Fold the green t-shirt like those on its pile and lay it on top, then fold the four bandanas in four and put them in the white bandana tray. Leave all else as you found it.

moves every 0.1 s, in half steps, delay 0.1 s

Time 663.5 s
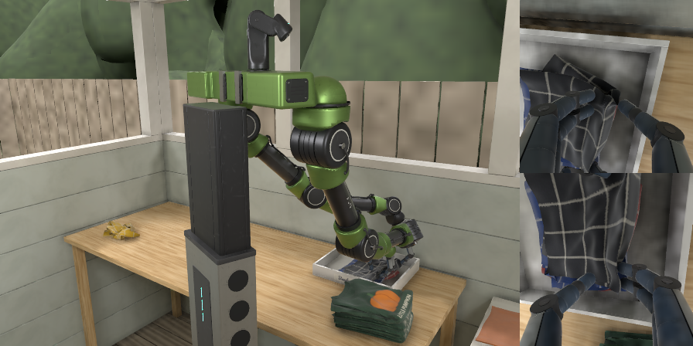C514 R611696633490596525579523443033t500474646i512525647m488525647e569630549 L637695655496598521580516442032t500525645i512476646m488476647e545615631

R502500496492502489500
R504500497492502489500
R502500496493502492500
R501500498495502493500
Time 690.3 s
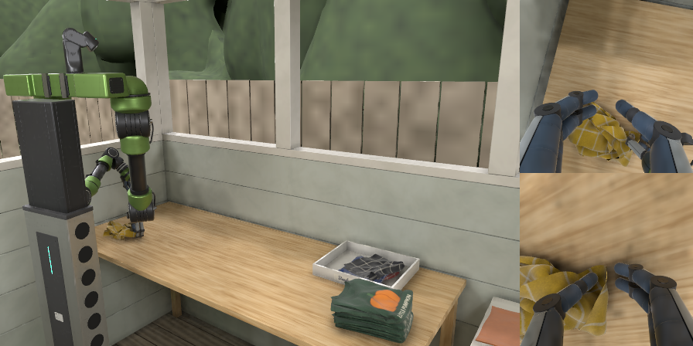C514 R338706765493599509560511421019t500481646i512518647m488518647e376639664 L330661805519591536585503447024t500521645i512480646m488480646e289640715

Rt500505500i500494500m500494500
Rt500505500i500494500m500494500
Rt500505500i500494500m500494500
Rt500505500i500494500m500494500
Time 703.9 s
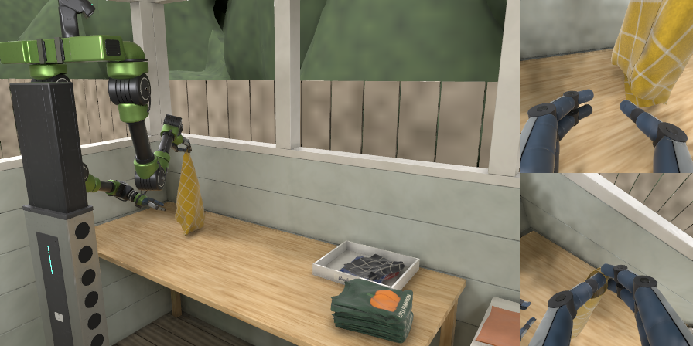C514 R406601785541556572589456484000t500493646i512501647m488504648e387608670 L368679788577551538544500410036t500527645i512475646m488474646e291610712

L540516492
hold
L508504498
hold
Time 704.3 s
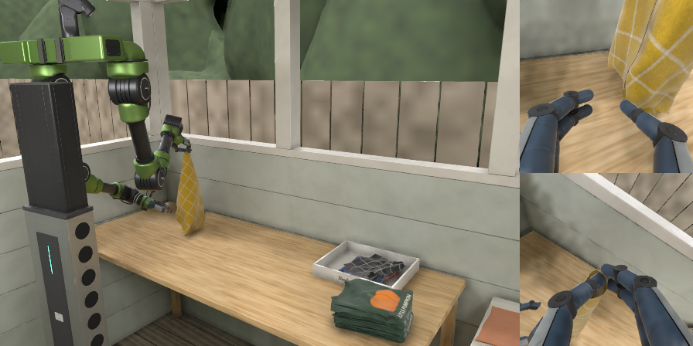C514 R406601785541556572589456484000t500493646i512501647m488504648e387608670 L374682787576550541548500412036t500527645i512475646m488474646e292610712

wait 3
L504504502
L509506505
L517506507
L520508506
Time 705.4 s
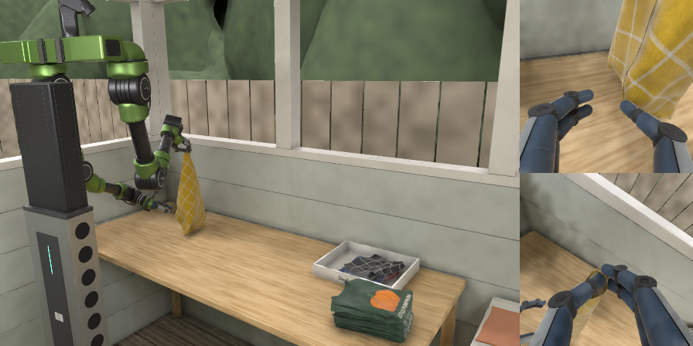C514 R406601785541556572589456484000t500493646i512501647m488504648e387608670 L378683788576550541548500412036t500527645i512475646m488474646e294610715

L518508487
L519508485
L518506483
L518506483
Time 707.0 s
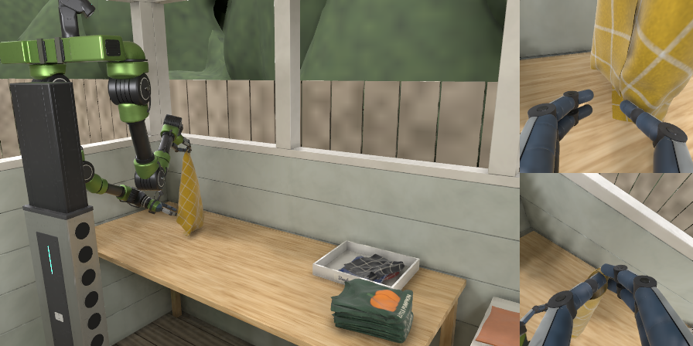C514 R406601785541556572589456484000t500493646i512501647m488504648e387608670 L385685783576550541547500412036t500527645i512475646m488474646e296610715

L455484521502508496500t500496500
L452478522502510496500i500501500m500501500
L460472520503512495500t500495499i500504499m500504499
L470464514502512492500t500499500i500500501m500501500
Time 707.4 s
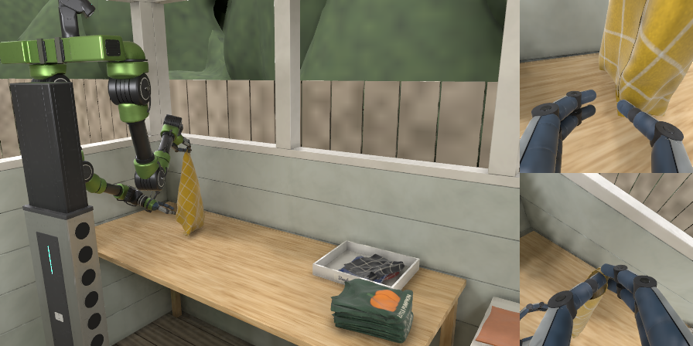C514 R406601785541556572589456484000t500493646i512501647m488504648e387608670 L379682786579548538544500410027t500523645i512478646m488479646e294610715

L481452510504516488500t500497499i500503499m500503499
L488440510505516487500t500502501i500499501m500499501
L492426507506520485500
L494416506506520485500t500502501
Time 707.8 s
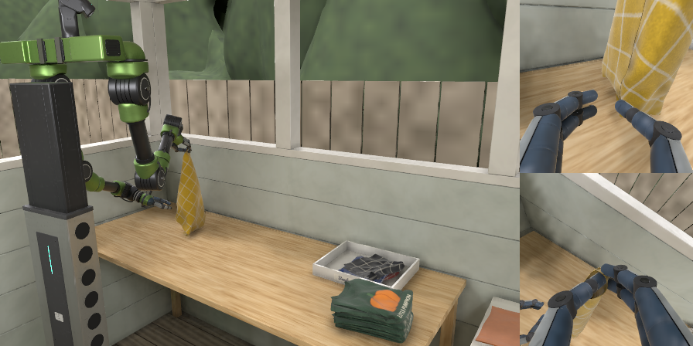C514 R406601785541556572589456484000t500493646i512501647m488504648e387608670 L376676788583544534537500407023t500521645i512480646m488481646e293610716

L497410505506520485500
L497410505504520484500
L500414504503520486500
L502418505502520488500
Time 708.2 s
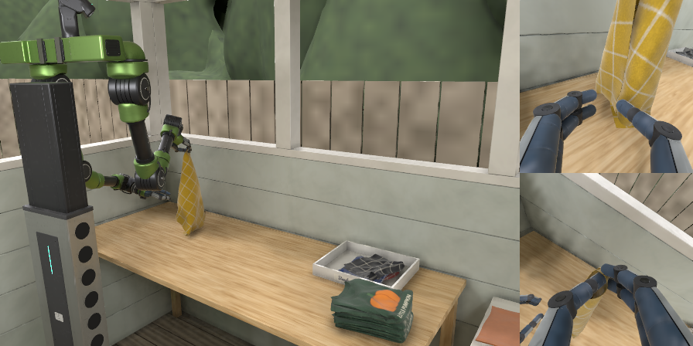C514 R406601785541556572589456484000t500493646i512501647m488504648e387608670 L375661788590535525526500404026t500522645i512479647m488479647e293609717

L504424505502520488500
L507428504502518488500
L507434504501516489500
L508440502502514492500
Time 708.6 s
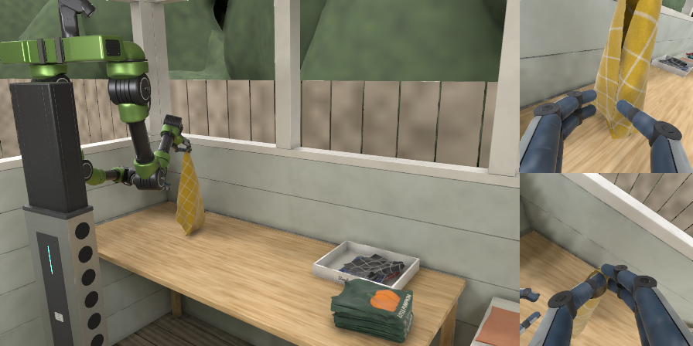C514 R406601785541556572589456484000t500493646i512501647m488504648e387608670 L376650789594530517517500402026t500522645i512479647m488479647e293609719

L508446502502514492500
L508452502502512492500
L506466501501510494500
hold
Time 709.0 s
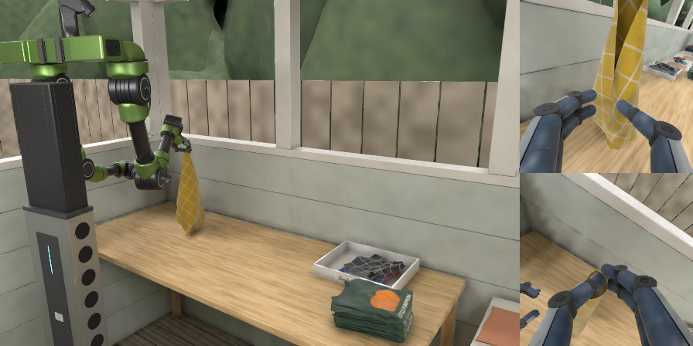C514 R406601785541556572589456484000t500493646i512501647m488504648e387608670 L378640789596525509509500400026t500522645i512479647m488479647e294608722

hold
L500498500
hold
hold
hold
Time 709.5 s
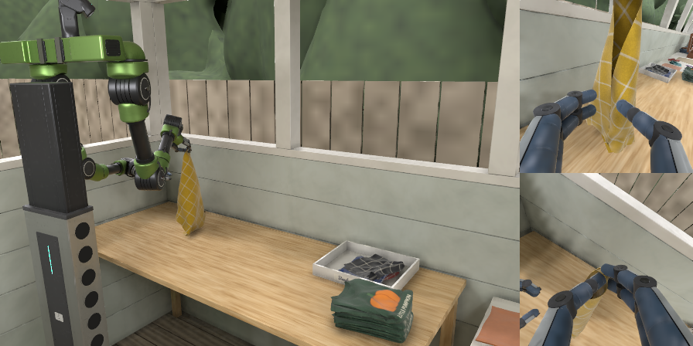C514 R406601785541556572589456484000t500493646i512501647m488504648e387608670 L378638789597524507507500400026t500522645i512479647m488479647e295608723

L500500500
L504494502
L508486502
L514480503
L516476504
L519474503
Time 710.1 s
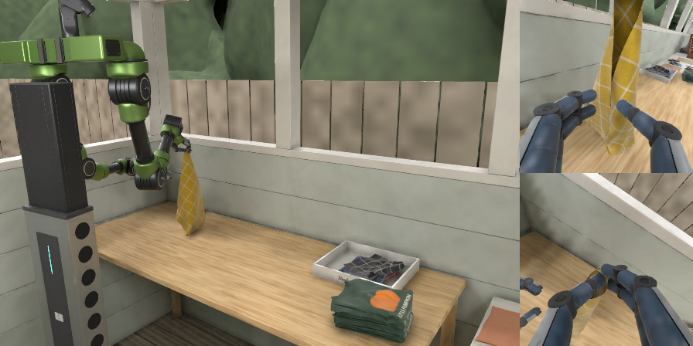C514 R406601785541556572589456484000t500493646i512501647m488504648e387608670 L380636790597524507508500400026t500522645i512479647m488479647e295608724

L520474504
L523474503
L528474503
L530474503
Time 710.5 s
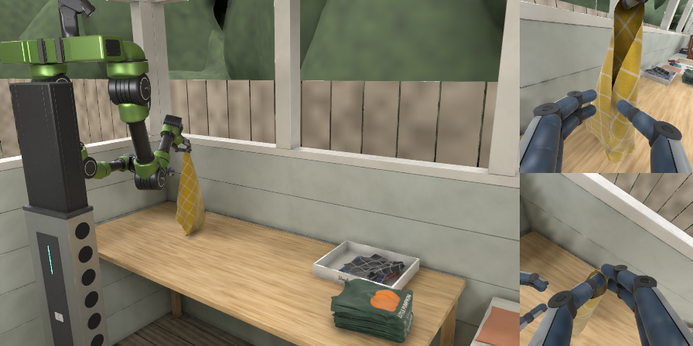C514 R406601785541556572589456484000t500493646i512501647m488504648e387608670 L383632790597524507507500400026t500522645i512479647m488479647e296607724

L534476500
L537478499
L539480498
L543482496
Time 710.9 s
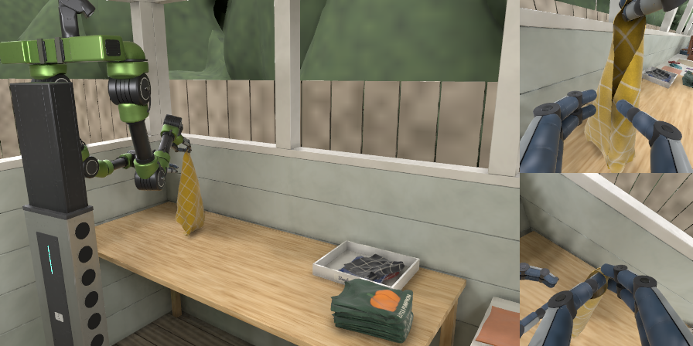C514 R406601785541556572589456484000t500493646i512501647m488504648e387608670 L388628791597524507507500400026t500522645i512479647m488479647e298607726

L544486494
L541490495
L538494500
L534496509
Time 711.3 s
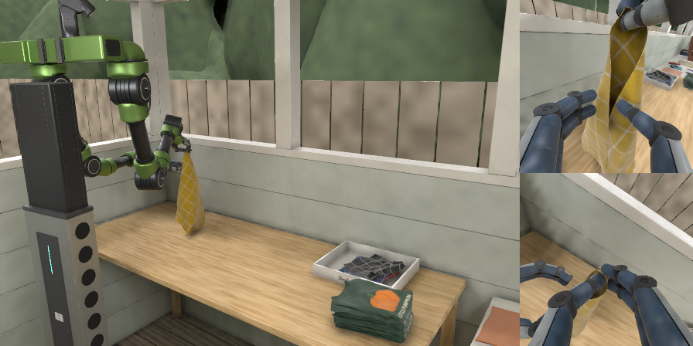C514 R406601785541556572589456484000t500493646i512501647m488504648e387608670 L396626790597524507507500400026t500522645i512479647m488479647e301606727

L531498514
L525502520
L520502522
L516506522
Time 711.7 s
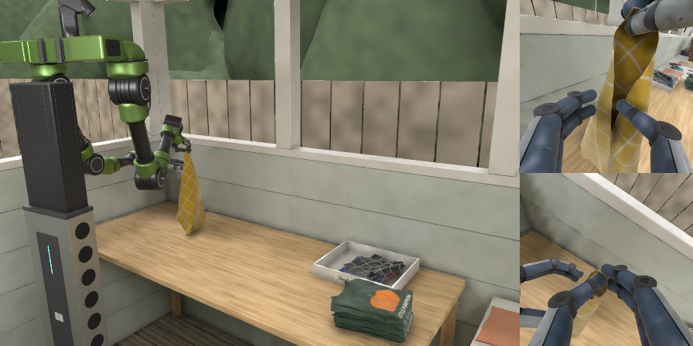C514 R406601785541556572589456484000t500493646i512501647m488504648e387608670 L400625792597524507507500400026t500522645i512479647m488479647e303604730

L511504522
L508504515
hold
L500502504
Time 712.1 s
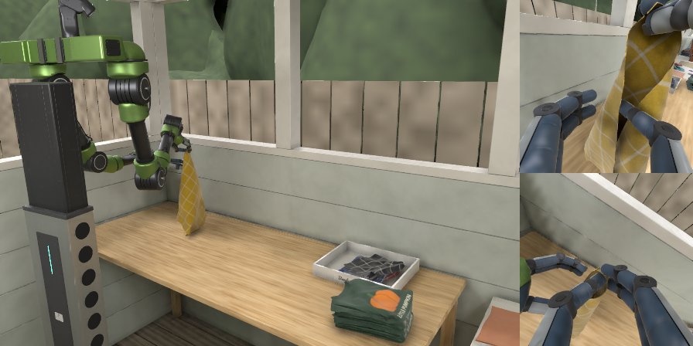C514 R406601785541556572589456484000t500493646i512501647m488504648e387608670 L402626795597524507507500400026t500522645i512479647m488479647e305602734

hold
hold
hold
hold
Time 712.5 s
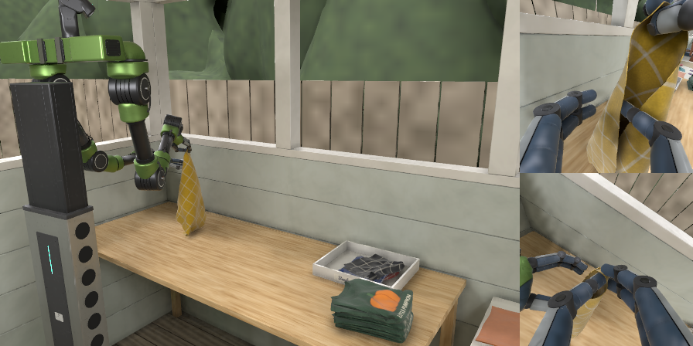C514 R406601785541556572589456484000t500493646i512501647m488504648e387608670 L403626796597524507507500400026t500522645i512479647m488479647e306602735

hold
hold
hold
hold
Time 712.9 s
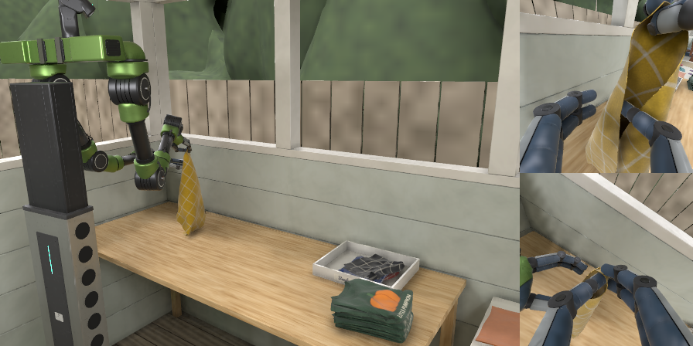C514 R406601785541556572589456484000t500493646i512501647m488504648e387608670 L403626796597524507507500400026t500522645i512479647m488479647e306602735

hold
hold
hold
hold
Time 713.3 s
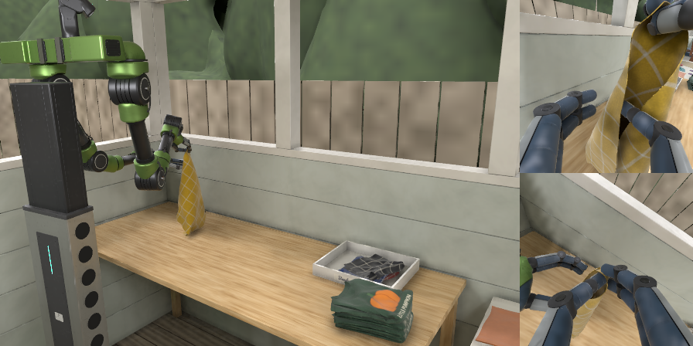C514 R406601785541556572589456484000t500493646i512501647m488504648e387608670 L403626796597524507507500400026t500522645i512479647m488479647e306602734

hold
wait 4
L498510499
L497522501
L497532501
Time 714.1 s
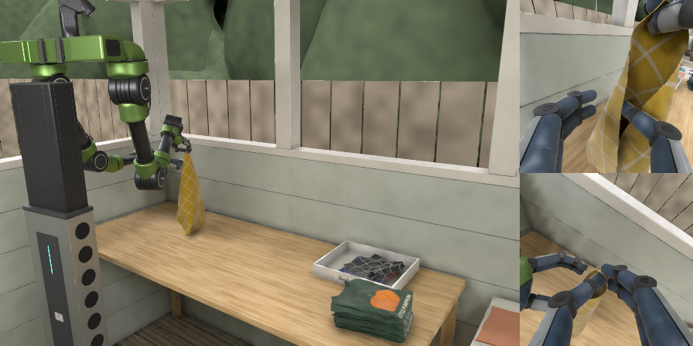C514 R406601785541556572589456484000t500493646i512501647m488504648e387608670 L403627796597524507507500400026t500522645i512479647m488479647e306602735

L498536504
L496540503
L496542503
L495546502
